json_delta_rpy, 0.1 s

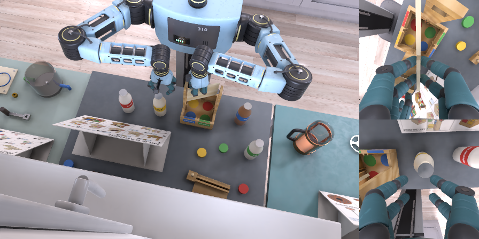R 282 -87 206, 1 -1 -100, -1 -100 1, 36, tips 19 -26 131, 19 26 131, -19 26 131, -19 -26 131. L 282 55 249, -1 -1 -100, 90 43 -1, 0, tips 19 7 130, 19 -8 131, -19 -8 131, -19 7 131. Base. Camera 836 90 1286, -37 -7 -93, -21 98 1

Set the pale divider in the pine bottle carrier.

{"left": {"position": {"x": -1.8, "y": -0.4, "z": -7.1}, "rotation": {"roll": 0.0, "pitch": 0.1, "yaw": -3.4}}}
